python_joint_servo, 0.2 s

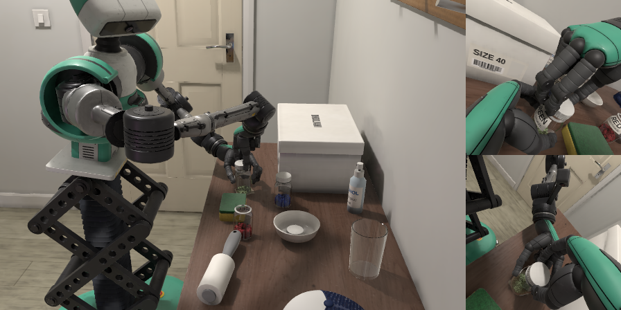R joints 100 49 -96 106 121 -63 -59, 419 -70 93, 1 0 -100, -30 95 -1, 33, tips 14 23 124, 24 72 125, 7 70 125, -10 42 56, -22 41 51. L joints 27 41 -61 126 -9 -38 123, 419 -68 43, 16 -89 -42, -98 -18 -1, 41, tips 14 -19 125, 24 -74 125, 7 -75 125, -10 -43 56, -22 -42 51. Torso joints 236. Camera 487 -1212 639, -8 91 -41, 100 8 -1
right.servo_j([1.737, 0.857, -1.679, 1.856, 2.106, -1.102, -1.038])
right.gripper.move(0.033)
right.move_thumb(0.014, 0.023, 0.124)
right.move_index(0.024, 0.072, 0.125)
right.move_middle(0.007, 0.070, 0.125)
right.move_ring(-0.010, 0.042, 0.056)
right.move_little(-0.022, 0.041, 0.051)
left.servo_j([0.479, 0.709, -1.061, 2.198, -0.158, -0.659, 2.148])
left.gripper.move(0.041)
left.move_thumb(0.014, -0.019, 0.125)
left.move_index(0.024, -0.074, 0.125)
left.move_middle(0.007, -0.075, 0.125)
left.move_ring(-0.010, -0.043, 0.056)
left.move_little(-0.022, -0.042, 0.051)
torso.move(0.236)

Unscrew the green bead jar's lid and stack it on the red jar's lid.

right.servo_j([1.705, 0.795, -1.641, 1.772, 2.161, -1.240, -1.243])
right.gripper.move(0.018)
right.move_thumb(0.017, 0.035, 0.121)
right.move_index(0.023, 0.062, 0.123)
right.move_middle(0.006, 0.064, 0.123)
right.move_ring(-0.010, 0.043, 0.056)
right.move_little(-0.021, 0.041, 0.052)
left.servo_j([0.481, 0.711, -1.061, 2.196, -0.153, -0.658, 2.148])
left.gripper.move(0.025)
left.move_thumb(0.017, -0.043, 0.119)
left.move_index(0.022, -0.063, 0.123)
left.move_middle(0.006, -0.066, 0.123)
left.move_little(-0.021, -0.042, 0.051)
